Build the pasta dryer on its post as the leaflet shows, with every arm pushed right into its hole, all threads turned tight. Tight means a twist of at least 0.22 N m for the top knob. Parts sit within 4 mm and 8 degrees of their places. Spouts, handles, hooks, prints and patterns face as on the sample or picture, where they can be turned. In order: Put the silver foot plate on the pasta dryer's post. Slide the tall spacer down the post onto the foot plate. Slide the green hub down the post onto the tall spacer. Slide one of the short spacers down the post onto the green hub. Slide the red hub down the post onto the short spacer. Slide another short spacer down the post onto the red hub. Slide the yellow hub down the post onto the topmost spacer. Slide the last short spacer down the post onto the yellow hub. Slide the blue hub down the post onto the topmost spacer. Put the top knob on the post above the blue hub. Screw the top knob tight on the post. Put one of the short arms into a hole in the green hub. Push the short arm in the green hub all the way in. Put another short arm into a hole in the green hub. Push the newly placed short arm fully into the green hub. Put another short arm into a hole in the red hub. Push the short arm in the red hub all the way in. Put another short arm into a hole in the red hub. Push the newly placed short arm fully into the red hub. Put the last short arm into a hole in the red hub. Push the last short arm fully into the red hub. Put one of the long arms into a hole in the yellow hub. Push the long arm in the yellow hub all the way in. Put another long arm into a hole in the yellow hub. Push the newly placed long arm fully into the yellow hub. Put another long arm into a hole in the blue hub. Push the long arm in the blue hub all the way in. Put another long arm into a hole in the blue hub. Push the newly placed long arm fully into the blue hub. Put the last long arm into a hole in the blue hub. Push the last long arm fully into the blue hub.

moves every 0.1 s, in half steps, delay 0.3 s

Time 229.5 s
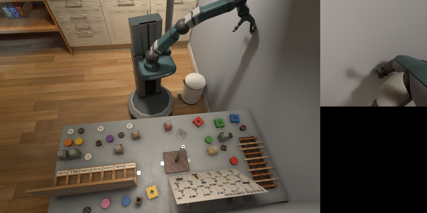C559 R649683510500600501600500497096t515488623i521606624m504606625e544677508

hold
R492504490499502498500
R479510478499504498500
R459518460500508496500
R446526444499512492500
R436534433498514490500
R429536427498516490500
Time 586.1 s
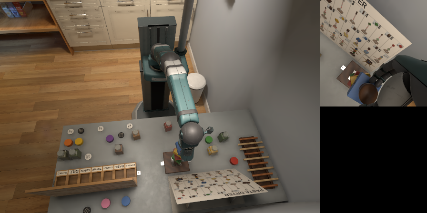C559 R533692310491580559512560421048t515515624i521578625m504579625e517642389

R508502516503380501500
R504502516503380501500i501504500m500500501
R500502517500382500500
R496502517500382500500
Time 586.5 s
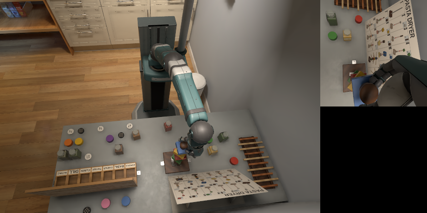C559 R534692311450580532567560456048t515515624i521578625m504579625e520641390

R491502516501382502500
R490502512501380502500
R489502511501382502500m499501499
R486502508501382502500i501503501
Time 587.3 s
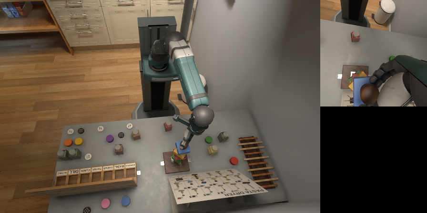C559 R533692312467580449543561567048t515515624i521578625m504578625e519625405

R497504499500490500500
Ri500504500
hold
Rt500505500i500496500m500496500
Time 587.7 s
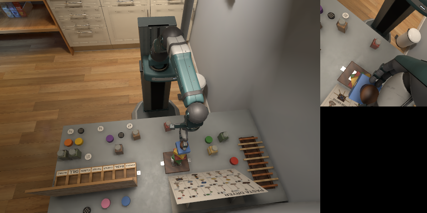C559 R533692313500580440500560580048t515515624i521578626m504579625e517623407

R499502498
Rt500505500i500495500m500496500
Rt500504500i500495500m500496500
R500498500500500500500t500504500i500495500m500496501
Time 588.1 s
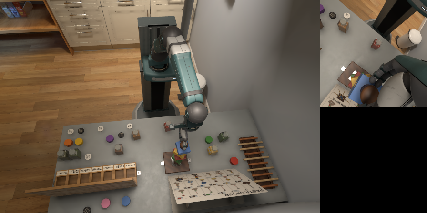C559 R532692313501580440499560580044t515517624i521576625m504577625e517623407

Rt500504500i500495500m500496500
Rt500504500i500494500m500501500
Rt500499500i500499500m500499500
Rt500504499i500496499m500497499
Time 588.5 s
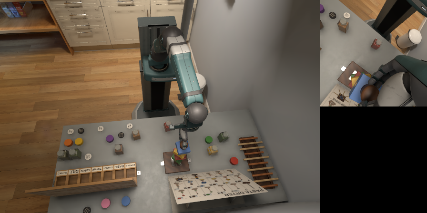C559 R532692313501580440499560580034t515522624i521570626m504573626e517623407

Rt500506498i500495498
R499502498500508500500t500507499i500494499m500496499
R504500499500530500500t500505499
R507500497500556500500
R511502496500582500500i499496499
R513502495500600500500
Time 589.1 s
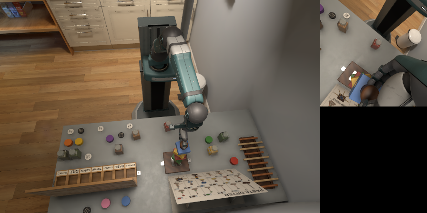C559 R532692313499580440501560580031t515524624i522568625m504572625e517623407

R513502491500608500500
R510504488500610500500
R508504486498612501500
R504504483498612501500
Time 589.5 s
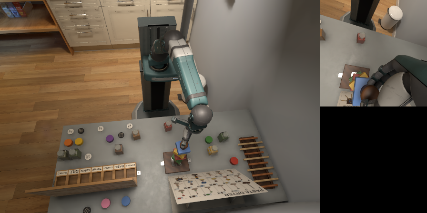C559 R533692313475580446534560573029t515525624i522567626m504572625e519626404

R502504482498612501500
R499504481498612501500
R495502482498610501500
R492502484500610500500
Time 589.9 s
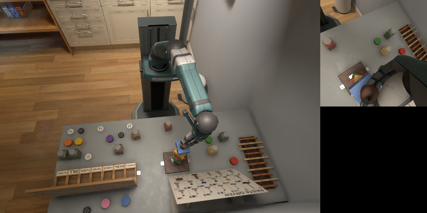C559 R534692312442580484577560522029t515525624i521568625m504572625e521633397

R490504485500612500500
R486504486500612500500
R483502489498612501500
R482504492500604500500
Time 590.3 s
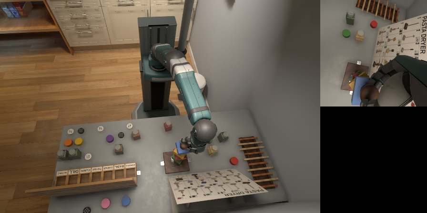C559 R535692311447580529570561462029t515525624i522568626m504571625e521641390

R483502494500584500500
R487504499500560500500
R494502500500532500500
hold
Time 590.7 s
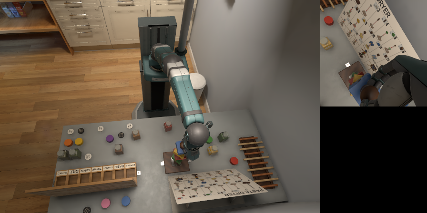C559 R534692310482580557524560424030t514525624i521568625m504572625e518644388

R496504501500502500500
hold
hold
R500500500
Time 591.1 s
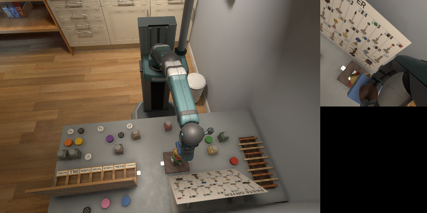C559 R534692310498580560502560420029t514524624i521568625m504569625e516642389

hold
hold
Rt501506499i500495499
R498500501t501504500i500496499
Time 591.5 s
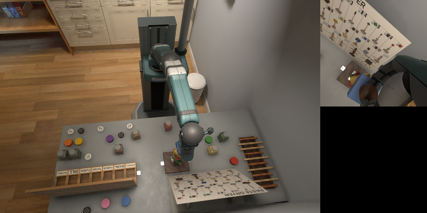C559 R534692310498580560502560420029t514524624i521568625m504569625e516642389

Rt500501500i500499500
Rt500499500i500501500m500501500
Rt500496500i500503500m500504500
Rt500495500i500505500m500506500
Rt501491500i499511499m500508500
Rt501494501i499509500
Ri500505500m500504501
hold
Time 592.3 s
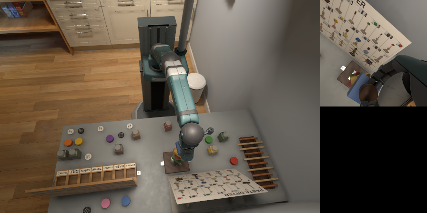C559 R533692310498580560502560420035t514521624i522571626m504572625e516642389

hold
R500500500498498501500i500501500
R501494502493492498500
R501488504487484499500
R503488507476472499500
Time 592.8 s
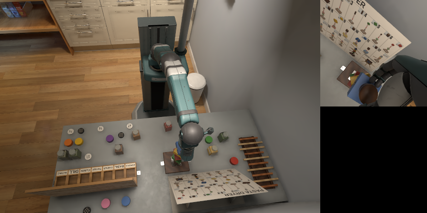C559 R533692310498580560502560420048t515515625i521578625m504578625e516642389

R503492507467462498500
R502494510461458500500
R502496510458458503500
R501498508457458506500
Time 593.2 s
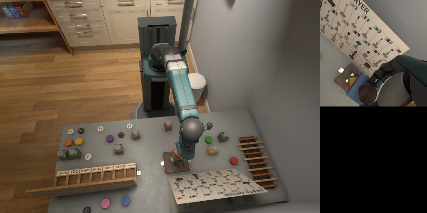C559 R533691310493585552512553416048t515515625i521579625m504578626e516635394

R503498507459458509500
R504500509459460511500
R502502510458460514500
R502500510456464515500
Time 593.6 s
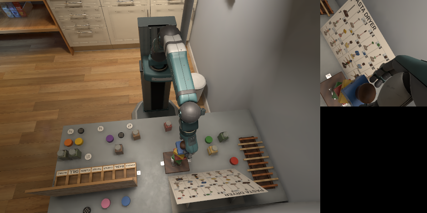C559 R533690311480595522538528412048t515515625i521579625m504578626e514620410

R501502508459468516500
R502512506471476513500
R501522504482486509500
R500518500491494504500
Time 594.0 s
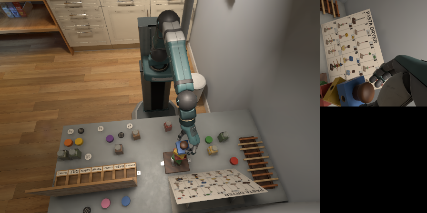C559 R533690311469594486560508420048t515515625i521579625m504578626e512613422

R500508500
hold
hold
R502498499t500506500i500495500m500495500
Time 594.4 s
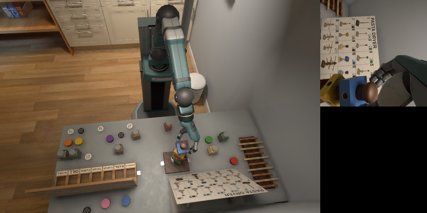C559 R533693311466588467569500428048t515515625i521579625m504578626e512611427

R502494499502500499500
Ri500495500m500494500
Rt500506500i500495500m500494500
Ri500495500m500494500
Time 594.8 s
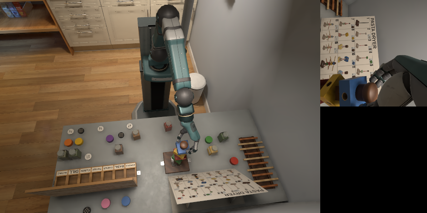C559 R534693311466588467569500428044t515518625i521577625m504576626e512611427

Rt500500499i500495500m500494500
Ri500499500m500494500
Rt500503500m500499500
R497502499503504497500t501517497i500492498m500497498
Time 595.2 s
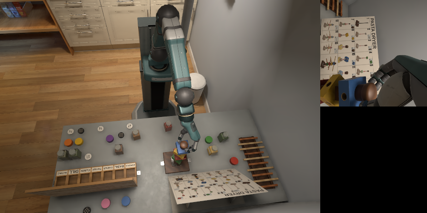C559 R534692311466589468569500428033t515522625i521571625m504569626e512611427

R497502499505510492500t502528493i499485496m500494497
R499500496510518488500t503528492i499484496m500492497
R498498494515522483500t503528491i499483495m500492497
R498498494514526482500t505530489i499481494m500491496
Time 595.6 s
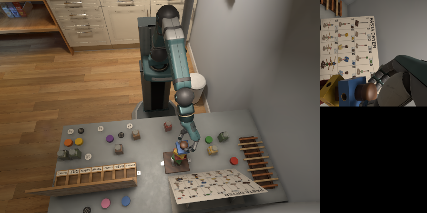C559 R534693311467589469568500427032t515522625i521570625m504567626e512611426

R498496494512526480500t506534487i499479493m501490496
R499496496509524484500t507535487i498478493
R499496496507520484500t508535487
R499498496507522484500t509535487
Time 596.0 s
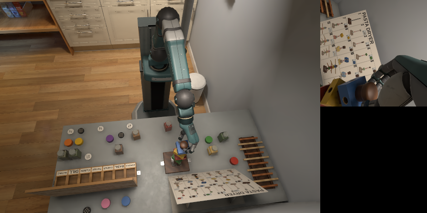C559 R533693311474595483555500417028t512524624i522569625m504566624e512612424

R497498497508526482500
R497498497508526482500
R497498497506524483500t511535486m500490497
R497498497504522483500
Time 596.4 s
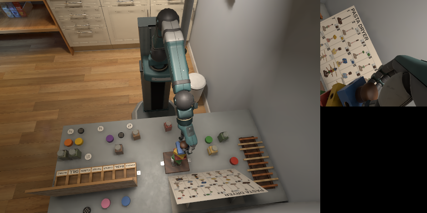C559 R533693311482598492542500409028t511524624i522568625m504566624e512613423

R499498498502522484500
R499498498502524482500
R497498497503528480500
R497500499502526482500t512535486i498477491
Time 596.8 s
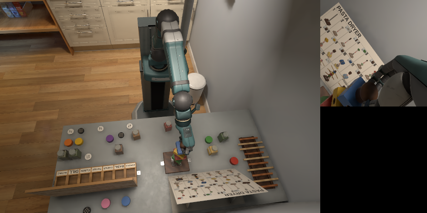C559 R533693311491600498528501404028t511525624i522569626m504566624e511613422

R499500498501522485500
R499500498500522483500
R497502499499526481500
R497502499499526481500
